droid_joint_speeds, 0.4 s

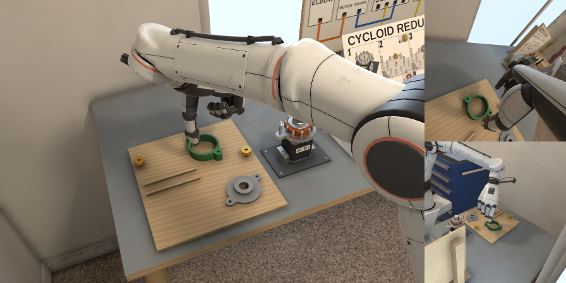R joints -13 21 82 -65 90 66, 684 3 94, 1 -1 -100, 33 -94 1, 62, tips 21 9 177, 21 124 178, 8 61 105, -14 57 94, -30 55 85. Torso joints 300. Camera 107 315 635, 65 -35 -67, -53 -85 -7

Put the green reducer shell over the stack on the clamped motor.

[-0.05, 0.16, -0.04, 0.01, -0.05, 0.15, 0.55, 0.000, 0.000, 0.000, 0.000, 0.000, 0.000, 0.000, 0.000, 0.000, 0.000, 0.000, 0.000, 0.000, 0.000, 0.000, 0.000]
